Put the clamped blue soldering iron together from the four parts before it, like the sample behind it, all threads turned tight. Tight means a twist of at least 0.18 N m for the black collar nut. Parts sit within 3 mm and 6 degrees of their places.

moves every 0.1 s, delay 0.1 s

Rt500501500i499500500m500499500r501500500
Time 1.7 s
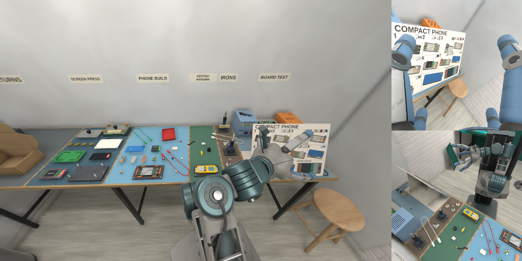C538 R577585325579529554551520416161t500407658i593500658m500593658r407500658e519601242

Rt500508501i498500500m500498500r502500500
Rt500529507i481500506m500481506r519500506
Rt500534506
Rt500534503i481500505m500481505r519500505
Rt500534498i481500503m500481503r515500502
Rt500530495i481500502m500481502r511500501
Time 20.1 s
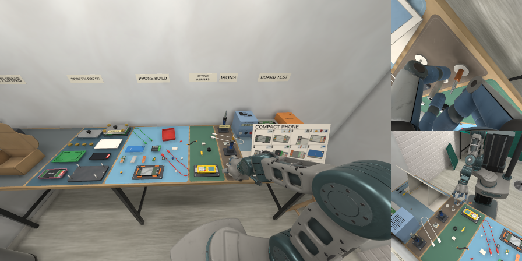C538 R553660358496587549400500492034t500473657i477500598m500526657r459500657e567552275

R499506501e497502505
hold
hold
hold
Rt500511502m500493501
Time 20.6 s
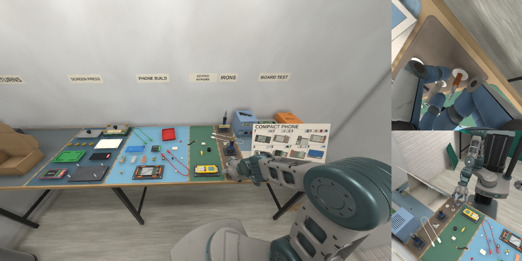C538 R553662359496587549400500492034t500473657i477500598m500526657r459500657e566553278

hold
Rt500513500m500493501
Rm500493500
Rm500492499
Rt500503499m500493499
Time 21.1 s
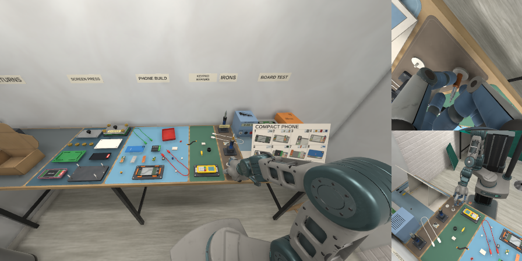C538 R553662359496587549400500492012t500487658i477500598m500517658r459500657e566553277

R500500500t500504498
Rt500505497m500496499
Rt500506497m500494499
Rm500491498
Rm500489496
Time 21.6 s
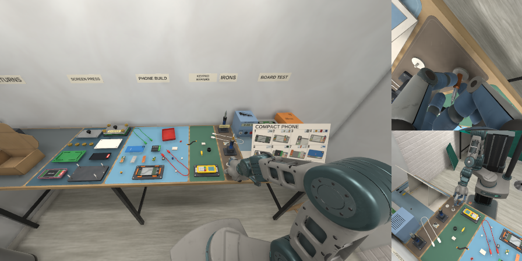C538 R553662359496587549400500492006t500489657i477500598m500514659r459500657e566553277

Rt500504499m500487494
R500499500
R500491500
R500481501
R500468502500501500500
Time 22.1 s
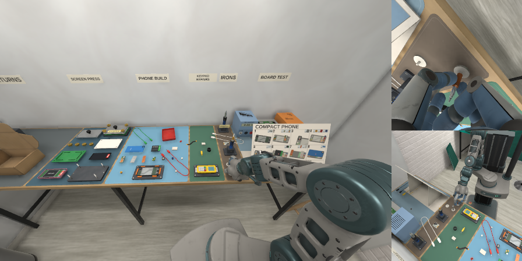C538 R553659358496587549400500492005t500488658i477500598m500512659r459500657e566553276

R501457505500503500500
R502449512500504500500
R502447519500504500500
R504451528500504500500
R505456535500504500500
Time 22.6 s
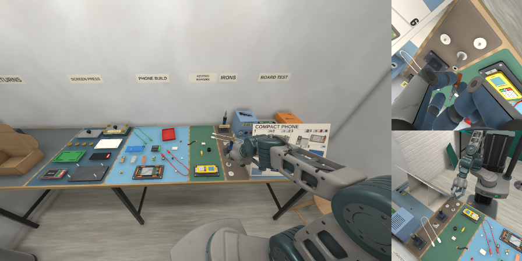C538 R554635365499587550400500498005t500487658i477500598m500512659r459500657e570552267

R506464543500505500500
R507472548500505500500
R507481548500504500500
R506488545500504500500
R505495539501504500500
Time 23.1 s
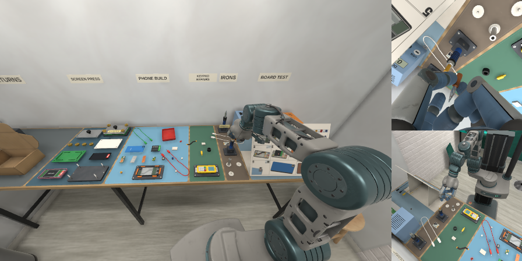C538 R558619388502587549400500506005t500487658i477500598m500512659r459500657e568552284

R505500533501503499500
R504505522501502499500e495508521
R502508513
R500506505
hold
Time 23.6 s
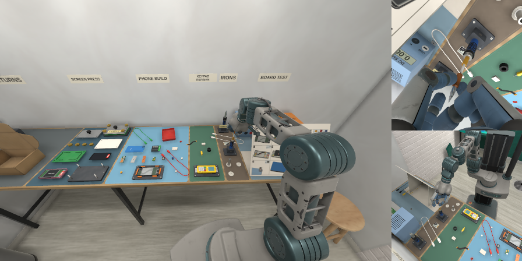C538 R560621401505587549400500510005t500487658i477500598m500512659r459500657e566556299

hold
hold
hold
R501500499500500502500
R501501499500500503500
